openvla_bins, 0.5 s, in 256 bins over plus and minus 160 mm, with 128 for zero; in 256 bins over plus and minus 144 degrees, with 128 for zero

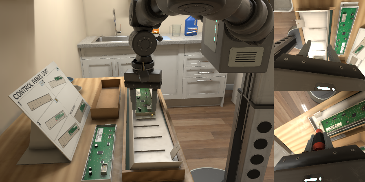R 48 -160 1193, 4 92 39, -17 39 -90, 28. L 24 51 699, 4 92 38, -97 -5 22, 55. Base. Camera 516, -3 -92 -38

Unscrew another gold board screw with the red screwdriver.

128 124 126 130 164 143 0 128 128 128 128 128 128 127 128 128 128
